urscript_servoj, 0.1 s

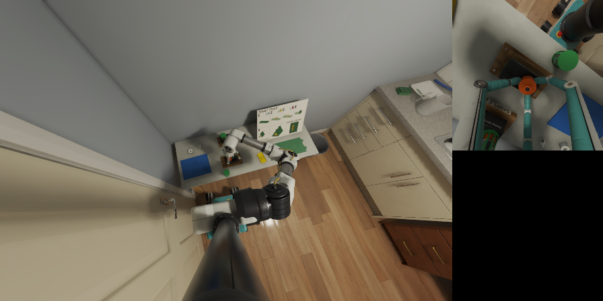R joints 37 39 -59 107 -129 94 137, 392 -109 69, 0 0 -100, -15 99 0, 33, tips 0 -23 199, 19 11 199, -20 12 199. Torso joints 492. Camera 30 -19 1211, 35 -6 -93, -19 -98 0
servoj([0.6446, 0.6817, -1.0303, 1.8715, -2.2536, 1.6370, 2.3915])
rq_move(208)
set_thumb([0.000, -0.023, 0.199])
set_index([0.019, 0.011, 0.199])
set_middle([-0.020, 0.012, 0.199])
set_torso([0.492])

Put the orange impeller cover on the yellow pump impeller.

servoj([0.6465, 0.6812, -1.0306, 1.8684, -2.2520, 1.6359, 2.3839])
rq_move(206)
set_thumb([0.000, -0.024, 0.199])
set_index([0.020, 0.012, 0.199])
set_middle([-0.021, 0.012, 0.199])
